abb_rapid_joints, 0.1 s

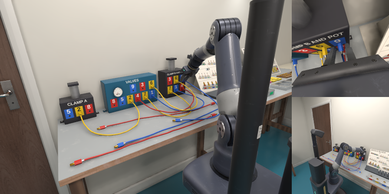R joints 29 31 73 27 43 -44, 624 -234 118, 64 0 -77, 0 -100 0, 32. Torso joints 343. Base. Camera -254 509 398, 85 -42 -33, -47 -88 -7
MoveAbsJ [29.1,31.4,73.2,27.3,42.8,-44.1], vmax, fine, tool0;
g_MoveTo 31.6;
Set_torso [342.9];
Set_base [0.0,0.0,0.0];

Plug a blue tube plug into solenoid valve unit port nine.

MoveAbsJ [29.3,30.0,73.6,26.9,43.8,-43.7], vmax, fine, tool0;
Set_base [-0.1,0.0,0.0];
